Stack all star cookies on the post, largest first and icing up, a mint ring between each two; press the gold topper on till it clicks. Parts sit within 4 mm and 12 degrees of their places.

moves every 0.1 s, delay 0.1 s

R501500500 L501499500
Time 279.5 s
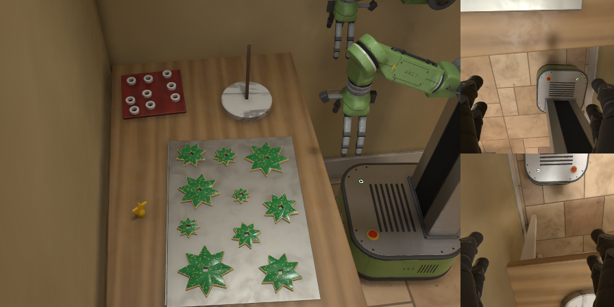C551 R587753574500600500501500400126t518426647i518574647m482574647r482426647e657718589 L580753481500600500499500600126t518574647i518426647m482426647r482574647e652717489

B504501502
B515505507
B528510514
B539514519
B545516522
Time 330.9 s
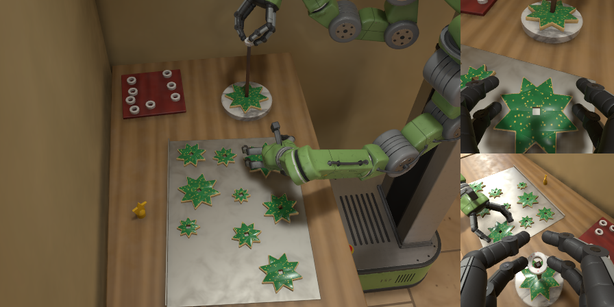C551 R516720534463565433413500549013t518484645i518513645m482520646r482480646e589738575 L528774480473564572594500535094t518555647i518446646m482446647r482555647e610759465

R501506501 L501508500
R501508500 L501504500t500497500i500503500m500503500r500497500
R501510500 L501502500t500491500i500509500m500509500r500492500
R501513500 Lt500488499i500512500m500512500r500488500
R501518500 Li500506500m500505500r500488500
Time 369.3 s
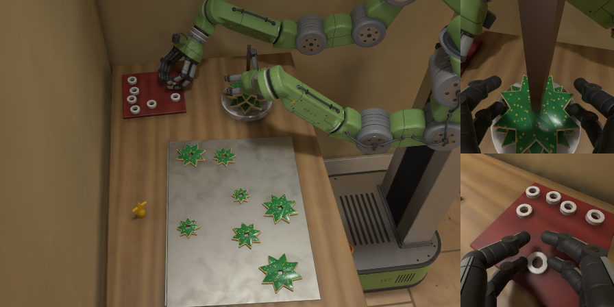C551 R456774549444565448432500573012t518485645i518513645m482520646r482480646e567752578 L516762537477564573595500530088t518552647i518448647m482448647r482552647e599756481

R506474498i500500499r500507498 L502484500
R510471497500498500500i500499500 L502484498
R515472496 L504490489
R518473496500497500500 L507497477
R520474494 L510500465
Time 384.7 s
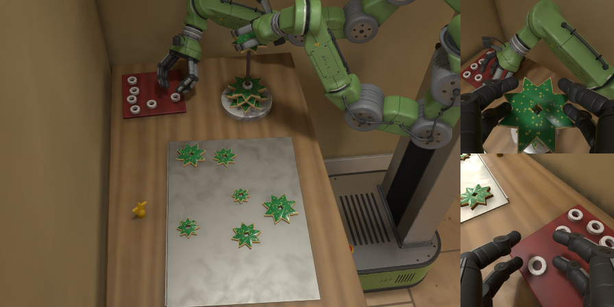C551 R461769537465564432411500545038t518473647i518527647m482527647r482473646e559743577 L515719537451564559577500564047t518532646i518470646m482459646r482542647e591740488

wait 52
R502506499 L501503499500501500500
R502513498 L501506499
R502515498501500500500 L501508499500501501500
R501512499 L502509499
R501508500 L502510500500500500500
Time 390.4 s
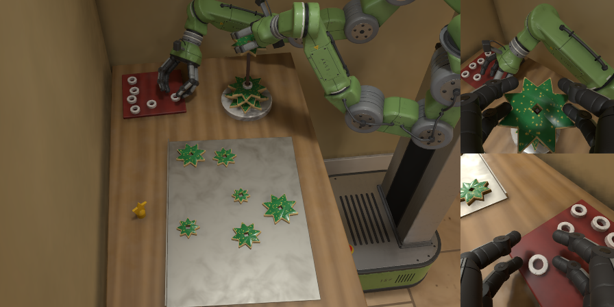C551 R461773536465564432411500545038t518473647i518527647m482527647r482473646e559745576 L515722537451564559577500563047t518532646i518470646m482459646r482542647e592742487

R501504500t500504500i500497500m500497500r500502500 L502512500
Rt500509500i500491500m500492500r500508500 L501517499
Rt500511500i500489500m500489500r500512500 L501523499
Rt500504499i500494499m500494499r500506499 L501531500
Rt500504498i500493498m500493498r500507498 L501537500
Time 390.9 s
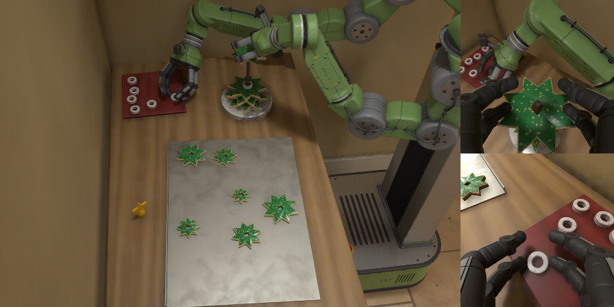C551 R461776536465565432411500545019t518483647i518518647m482521647r482479647e559745576 L515733537451564559577500563047t518532646i518470646m482459646r482542647e597751486

R502497500 L501540499
R502493500 L501539499
R501486499i500499499 L502535499
R502480499500501500500m500495498r500505498e497494500 L502529500e509517497
R505474499m500494498 L501519500
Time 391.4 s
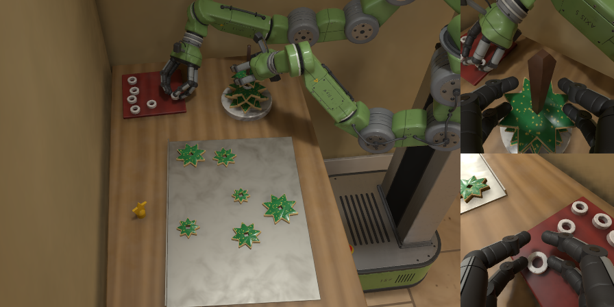C551 R461772536465565432411500546012t518485645i518513645m482520647r482480646e559744576 L515753537451564559577500563047t518532646i518470646m482459646r482542647e605762484

R508471499500501500500r500506498 L501510499
R512470499500502500500 L501503499t500504501i500496501m500504500r500495500
R515472499 Lt500512501i500488501m500497500r500502500
R517473499500501500500 Lt500516501i500483501m500493501r500506500
R518474499500501500500 L501499500t500512500i500486500m500493500r500507500
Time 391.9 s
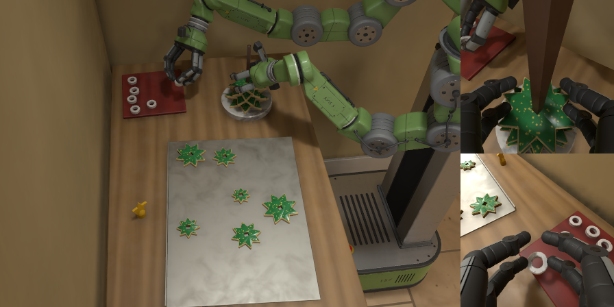C551 R467757536463565433412500548012t518485645i518513644m482520646r482480646e563742576 L515758537451564559577500563062t518540647i518462647m482457646r482543647e606763484

R519474498500501500500 L501493500
R520474498500501500500 L501486500r500502500
R520475499500501500500 L501483499
R520476499 L502484498
R521475498500501500500 L507486492
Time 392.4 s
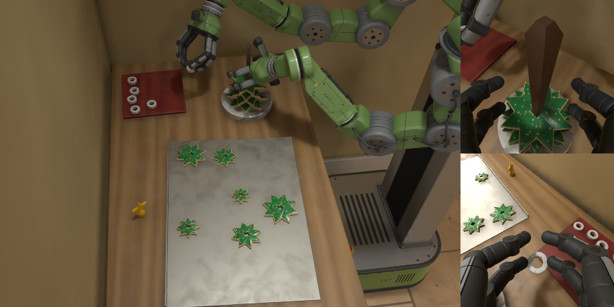C551 R477743535461564434414499551012t518485645i518513644m482520646r482480646e569740575 L515752537451564559577500563081t518549647i518452647m482451646r482549647e603760484

R521475498 L513489484
R521476498500501499500 L518491472
R521476498500501499500 L519493462500499500500t500497500i500502500m500503500r500498500
R522477498500501500500 L517499456500498500500t500496500i500505500m500505500r500496500
R523477498500501500500 L513504452500498500500t500494500i500508500m500508500r500493500
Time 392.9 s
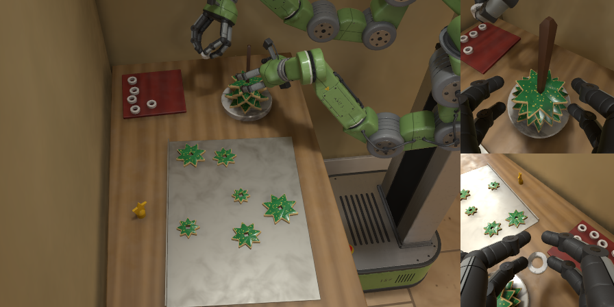C551 R487731535459564435415500553012t518485645i518513644m482520646r482480646e574737575 L522748525451564559577500564081t518548647i518452647m482451646r482549647e609760480

R523478499500501500500 L510508451500498500500t500501500i500501500m500502500r500499500
R523479499500501500500 L509510451499498499500t500501500i500498500m500498500
R525481499500501499500 L508512451499497499500t500502500
R527484499500501499500 L507512451500497500500
R529490499500502500500 L507513451500498500500
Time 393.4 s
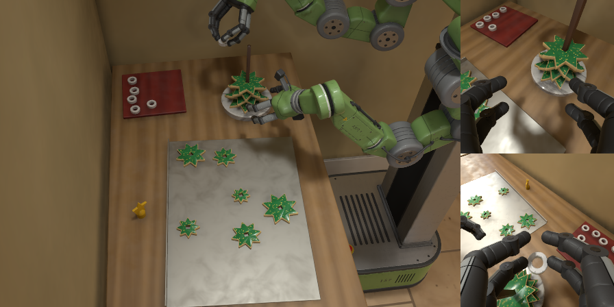C551 R499720534458564436417500555012t518485645i518513644m482520646r482480646e580734574 L527752498448564557574500567075t518546647i518455647m482455646r482546647e618761473

R530497498e511503499 L507513451499498500500e500506490
R527503499 L507513452499497500500e498506490
R521506499500501500500 L506513452500497500500e499502490
R514505499500501499500 L506513452500497499500
R509503500 L507513452499497499500
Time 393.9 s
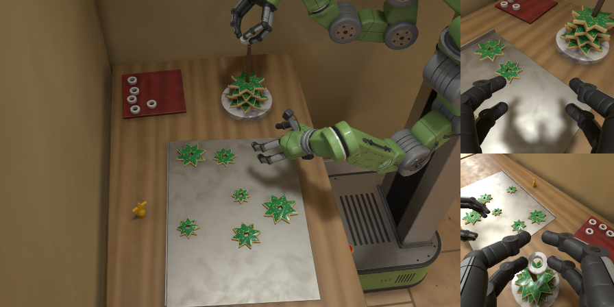C551 R514719533455564438419499558012t518485645i518513644m482520646r482480646e590739574 L531760469446564555571500571076t518546647i518454647m482454646r482546647e619763467

L507514452499497500500
R502501500 L507514454499497500500
L507514459499497500500
L506512466
L505510477500498500500
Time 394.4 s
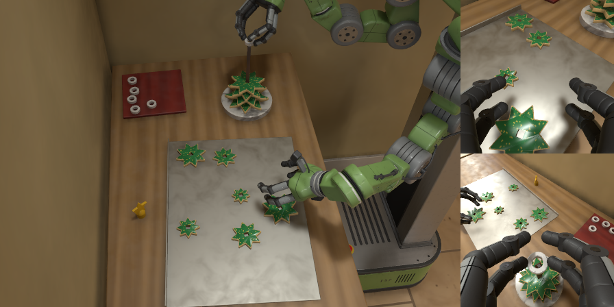C551 R515719533456565438418500558012t518485645i518513644m482520646r482480646e590740574 L533767446443564552567500574076t518546647i518454647m482454646r482546647e618762461

L504506486
L502503494
L501500499499499500500
hold
hold
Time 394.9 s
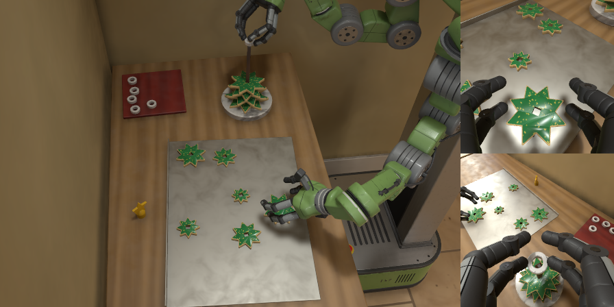C551 R515719533456565438418500558012t518485645i518513644m482520646r482480646e590740574 L535770438442564551566500575076t518546647i518454647m482454646r482546647e618762458

hold
hold
R501500501
R501500502 L500500502
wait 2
L501499500
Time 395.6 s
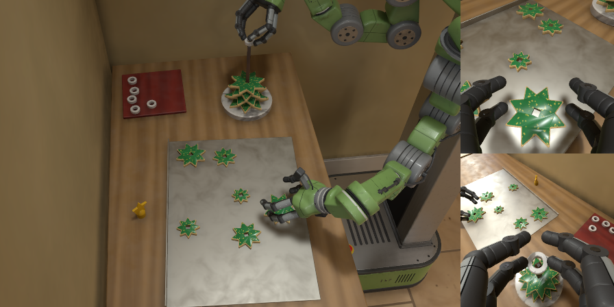C551 R515720534456565438418500558012t518485645i518513644m482520646r482480646e590740574 L534770439442564550566500575076t518546647i518454647m482454646r482546647e618762459

hold
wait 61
R500502501e497505500 L501506501e500499500
R500505502 L500513501
R501507502e498509500 L500514501e501502502
R501508501 L501512500
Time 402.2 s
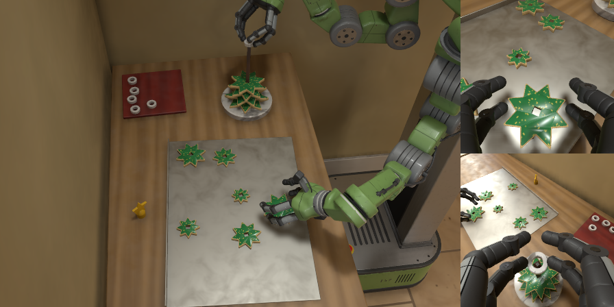C551 R515721534456565438418500558012t518485645i518513644m482520646r482480646e590741574 L534774439442564550566500575076t518546647i518454647m482454646r482546647e619763459

R501510500 L501508500
R502513500 L501504500t500497500i500503500m500503500r500497500
R502517501 L501502501t500491500i500508500m500509500r500492500
R501521501 Lt500488500i500512500m500512500r500488500
R500529501 Lt500494500i500505500m500511500r500488500
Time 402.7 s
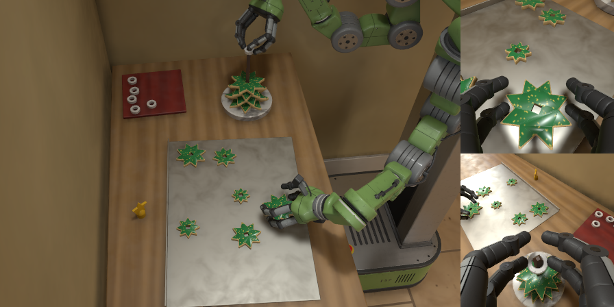C551 R516730534456564438418500558012t518485645i518513644m482520646r482480646e593749574 L534777439442564550566500576061t518538647i518461647m482460646r482542647e620764460

R500535500 Lt500495500i500505500m500505500r500495500
R500538500 Lt500498500
R501537500 Lt500496499i500506499m500507499r500493499
R501532500 Li500505499
R501526500
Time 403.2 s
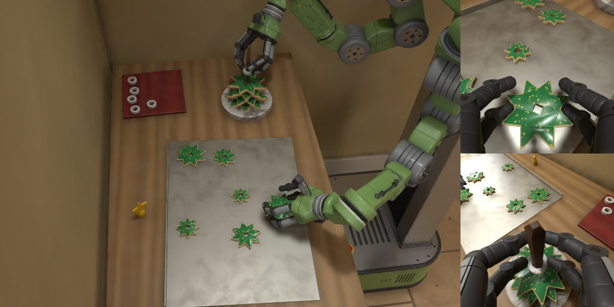C551 R515748534456565438418500558012t518485645i518513644m482520646r482480646e599758574 L534777439442564550566500576049t518533646i518468646m482462646r482540646e619764460

R501517501 Li500502500
R501510501 Lr500493500
R501504500t500497501i500503501m500497499r500503499
Rt500492501i500509502m500503500r500497500
Rt500489501i500513502m500506500r500493500
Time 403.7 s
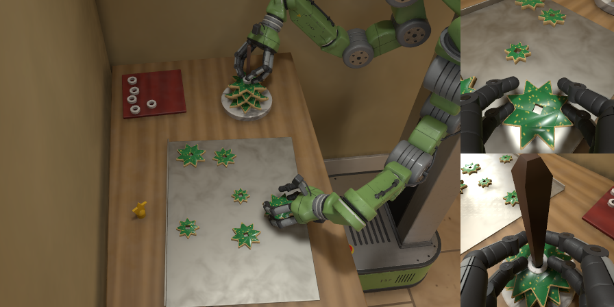C551 R515755534456564438418500558015t518484646i518515645m482520646r482480646e603763574 L534777439442564550566500576046t518532646i518470646m482462646r482540646e619764460

Rt500491501i500511501m500507500
Rm500505500
Rm500502500
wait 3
L501498500
R500499500 L501492500
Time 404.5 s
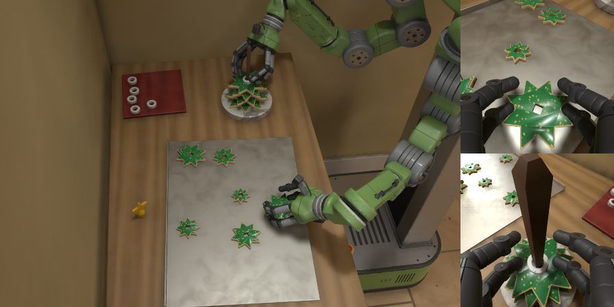C551 R515755534456565438418500558038t518473647i518527646m482527646r482473646e603763574 L534777439442564550566500576046t518532646i518470646m482462646r482540646e619764460

R500495500 L500482502500501500500
R501491501 L500475505500502500500i500499500r500494499
R502489501e498496500 L497470512500503500500r500493499e491493495
R502486502 L493468521500504500500i500500499
R505484507 L490469527500506500500i500501500
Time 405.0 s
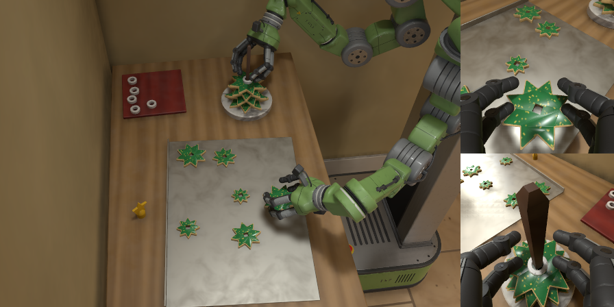C551 R515752534456564438418500558038t518473647i518527646m482527646r482473646e602761574 L534767441444564552568500574046t518532646i518470646m482462646r482540646e617760459

R510481514 L489473530500506500500
R515476521 L488475532500505501500
R518469527 L488475533501505501500
R515464530 L489477533500506500500
R507464528 L488478533500506500500
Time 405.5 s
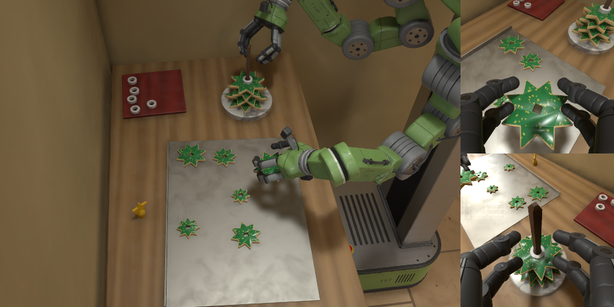C551 R522738544456564438418500558038t518473647i518527646m482527646r482473646e603751577 L526751459450564558575500566045t518532646i518471646m482462646r482540646e610752460

R485473516 L487478533501505500500e484492503
R463484503 L487478533500505501500e483492503
R452495493 L487479533500506501500e483490505
R450502488 L487479533501506500500e483489505
R452506484 L489479534501505500500
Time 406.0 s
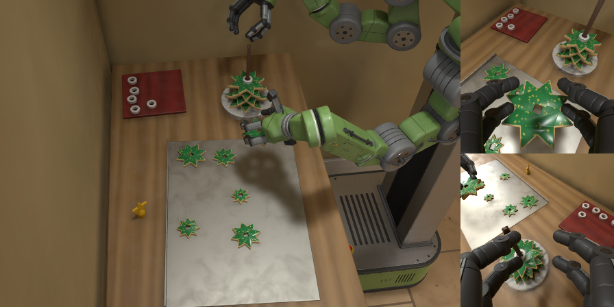C551 R509728549457565437418501557038t518473647i518527646m482527646r482473646e590743580 L520741476456565562581500558045t518532646i518471646m482462646r482540646e603748462

R453507483 L490478534500505501500
R453509483 L490479534500505501500
R453510483 L489480534500505500500
R453512482 L490480535500506500500
R453514483 L491480535501506501500
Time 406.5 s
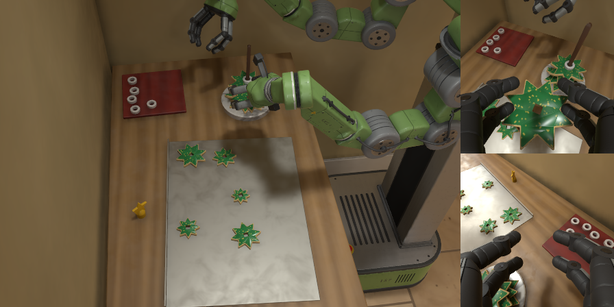C551 R483733540457565437418501557038t518473647i518527646m482527646r482473646e571738577 L513730495462565566587500550045t518532646i518471646m482462646r482540646e593740467

R454517483 L492481536501505501500
R455520484 L494483537500505500500e481489514
R458524486 L497484538500505500500
R462530487 L500487538500505501500
R468537490 L506491538501505501500
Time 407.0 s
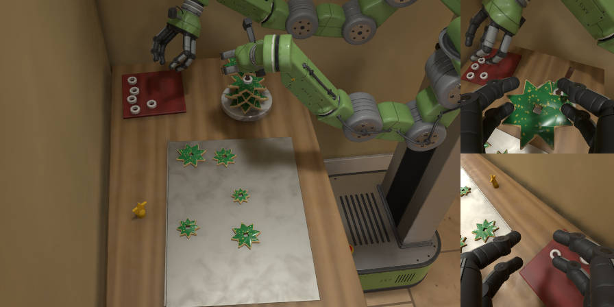C551 R455745531457565437418501557038t518473647i518527646m482527646r482473646e553732572 L509720518470565570592500539045t518532646i518471646m482462646r482540646e583732476

R475542494 L512497538501505500500
R482541497 L515500532500505500500
R487537498 L515502525500505501500
R492528498 L511502516
R496518498 L507501509
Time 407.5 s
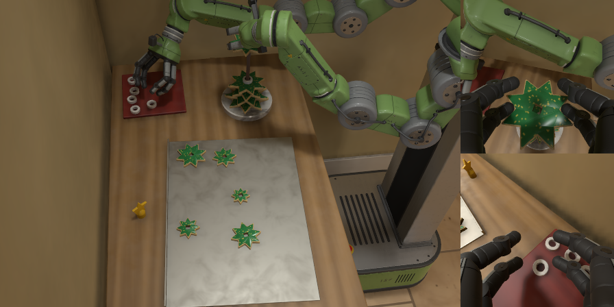C551 R443765529457565437418501557038t518473647i518527646m482527646r482473646e547732571 L515719536476564573595500531045t518532646i518471646m482462646r482540646e585733483

R499508499 L504500503500501500500
hold
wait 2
L501499500
hold
R502499499
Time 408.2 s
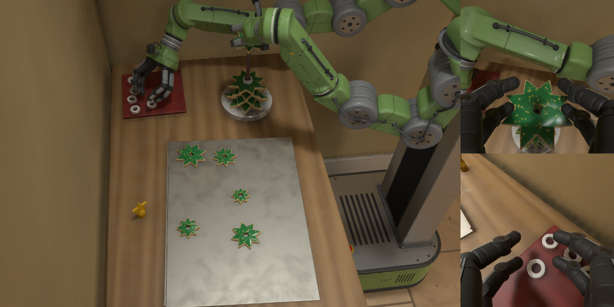C551 R442769529456565438418500558038t518473647i518527646m482527646r482473646e547733571 L516720537477564573596500530045t518532646i518471646m482462646r482540646e585733484

hold
R502499499
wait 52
R502500500
R503506500 L501502499
R504513501 L501506499
R504515501 L501508499
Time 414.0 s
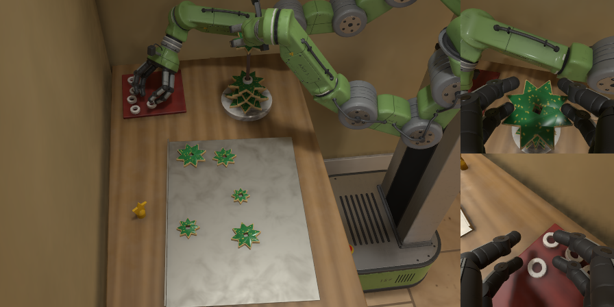C551 R443772529456565438418500558038t518473647i518527646m482527646r482473646e548734571 L516721537477564573595500530045t518532646i518471646m482462646r482540646e585734484

R503512501 L501508500
R502507500 L502510500
R502504499t500503500i500497500m500498500r500502501 L502513500
Rt500509500i500492500m500492500r500507501 L501520499
R502500500t500511500i500488500m500488500r500511500 L501526499
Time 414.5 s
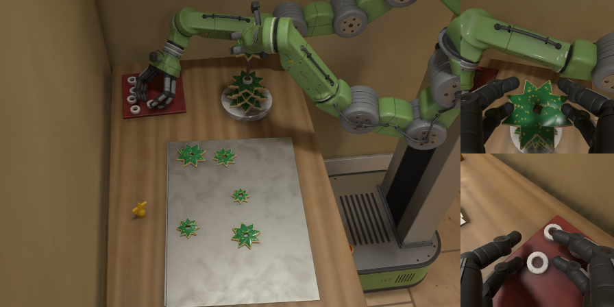C551 R443776529456564438418500558035t518475647i518526646m482526646r482474647e548736571 L516727537477564573595500530045t518532646i518471646m482462646r482540646e587738483

Rt500503499i500496499m500496499r500505499 L501536499
R501500500t500504498i500493498m500493498r500508497 L501544500
R501497500 L501542500
R501493500t500505499i500495499m500492498r500509498 L501534500
R502485500t500503500 L502522500
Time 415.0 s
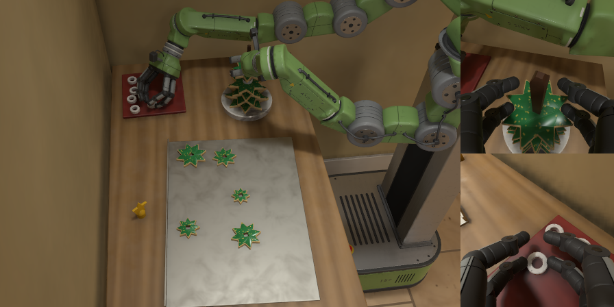C551 R443775529456565438418500558013t518485645i518514645m482520646r482480646e548736571 L515749537477564573596500530045t518532646i518471646m482462646r482540646e594752482

R503479500t500501501i500499500m500494499r500507499 L502512500i500499500
R508474500t500500501i500499500m500493498r500508498 L502505500t500503501i500496501m500503500r500496500
R513471500500501500500t500500499 Lt500510501i500489501m500497500r500502500
R518472500t500500499 Lt500513500i500485500m500492500r500506500
R521474501500501500500 L501498499t500511500i500488500m500492500r500506500
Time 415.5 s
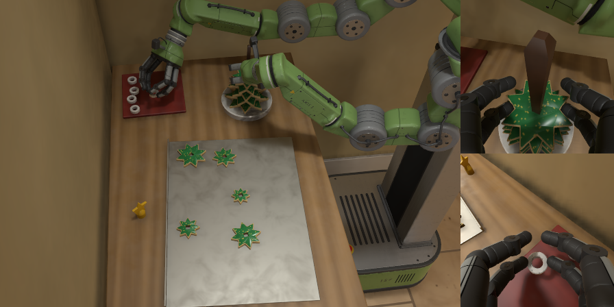C551 R447763529455565438419500559010t518487645i518512645m482520646r482480647e551735571 L516753537477564573596500530059t518538647i518464647m482460646r482541646e595753482

R523476501 L501493499
R525477501500501500500 L501486500t500502500i500497500m500498500
R526479501 L501483500
R526479501 L501484498
R526479501499500500500 L503487493
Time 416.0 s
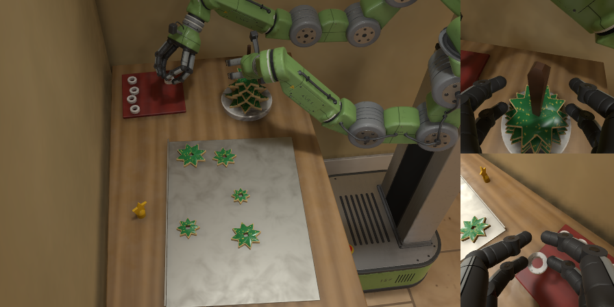C551 R461750530453565439420499561010t518486645i518512645m482520646r482480647e561740571 L516746537477564573595500530076t518546646i518454647m482454646r482546646e593750482

R526480501500501500500 L505491486500499500500
R527480500 L505492477501496500500
R527479500500500499500 L503492470501492500500
R527480501 L495499468500487500500
R527481501500501500500 L486506469499484499500t500497500i500502500m500503500r500497500
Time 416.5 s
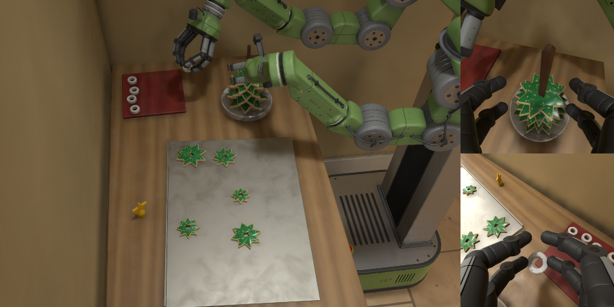C551 R475739531452564440421499562010t518486645i518512645m482520646r482480647e569741572 L516743524468564570591500541076t518546646i518454646m482454646r482546646e597750478

R527481501 L480512472500483500500t500496500i500505500m500505500r500495500
R527481501 L478514474500482500500t500498500i500502500m500502500r500498500
R527482501500500499500 L477515476500482500500m500501500
R528482501499501499500 L476515478499482501500
R528481501 L476516478499482501500
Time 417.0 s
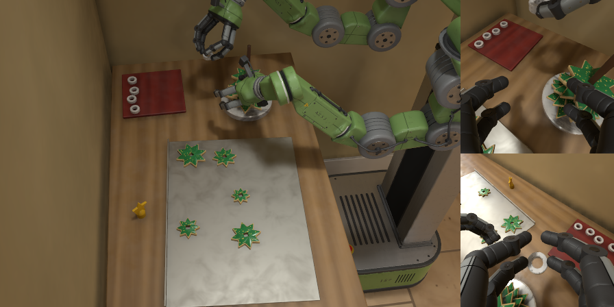C551 R490729532451564441423500564010t518486645i518512645m482520646r482480647e578740572 L502751510448564556573499568070t518543646i518457646m482457646r482543646e598755476

R528482502500500500500 L477516478500482501500
R528483502 L476516478500481501500
R528484501500501499500 L476516479500481500500
R530485501 L476516479499482500500
R530488501e510497500 L476516478499482501500e490513502
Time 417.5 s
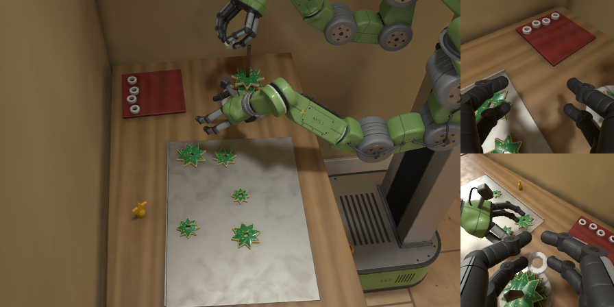C551 R503720533450564442424500565010t518486645i518512645m482520646r482480647e585738572 L490759498434565538549499587071t518543646i518457646m482457646r482543646e598758476

R527495501500500500500 L477517478500481501500
R522501501 L477516478500481501500
R515503501500500499500 L481514480499483501500
R509503501 L485512483499484501500
R505502500 L489508487500485500500
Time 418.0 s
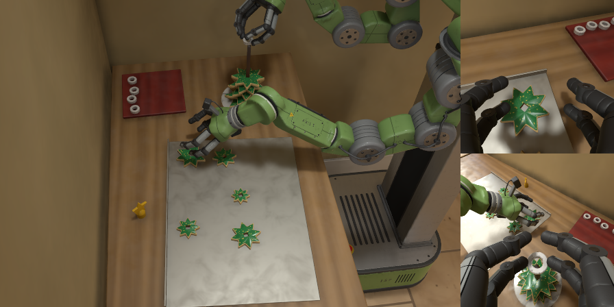C551 R515719534449564443425500566010t518486645i518512645m482520646r482480647e591741573 L477768485425564514518500598071t518543646i518457646m482457646r482543646e594762476

L494505492500487500500
L498501496
L500501499499498501500
hold
hold
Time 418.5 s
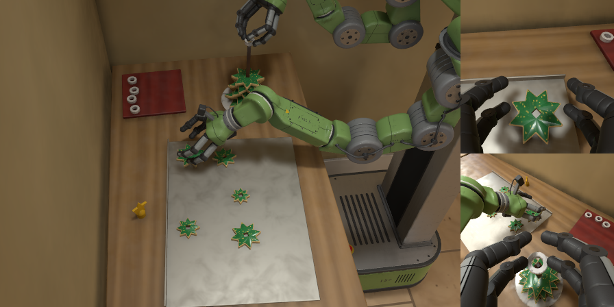C551 R515719534450564442425500566010t518486645i518512645m482520646r482480647e592741573 L474770482423564502503500600071t518543646i518457646m482457646r482543646e593762478

hold
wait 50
R502503500e497505500 L502506500e499499500
R501506501 L502513500e503504499
R501507501 L502514499500500500500
R501508500 L501512499
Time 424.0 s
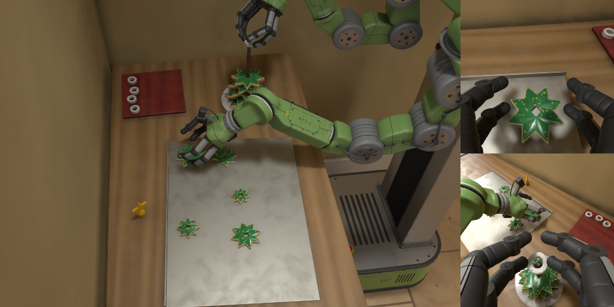C551 R515721534450564442425500566010t518486645i518512645m482520646r482480647e592744573 L474774482423564502503500600071t518543646i518457646m482457646r482543646e594763478

R502510500 L501508500
R502513500 L501505500t500497500i500503500m500503500r500497500
R501518500 Lt500492500i500509500m500509500r500491500
R501525500 Lt500488500i500512500m500512500r500488500
R501534500 Lt500499500i500502500m500502500r500498500
